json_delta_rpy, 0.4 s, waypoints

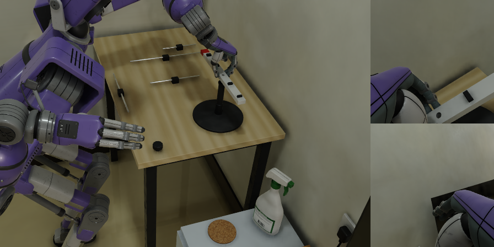R 244 -421 366, 72 42 -55, 67 -63 40, 96, tips 15 -12 123, 21 106 124, 4 106 125, -13 107 122. L 575 60 179, -1 -2 -100, -97 -26 1, 20, tips 15 -28 124, 24 -63 126, 7 -64 125, -10 -44 55. Base. Camera 267 -1145 997, 12 75 -65, 99 -12 5

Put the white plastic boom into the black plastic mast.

{"right": {"position": {"x": 0.1, "y": 0.0, "z": 0.0}}, "left": {"position": {"x": 0.0, "y": 0.3, "z": -14.8}, "grip": 0.06, "thumb": {"thumb_x": 4.2, "thumb_y": -28.9, "thumb_z": -10.2}, "index": {"index_x": -2.6, "index_y": 15.3, "index_z": -5.2}, "middle": {"middle_x": -1.0, "middle_y": 11.1, "middle_z": -5.1}, "ring": {"ring_x": 0.0, "ring_y": -0.1, "ring_z": 0.0}}}
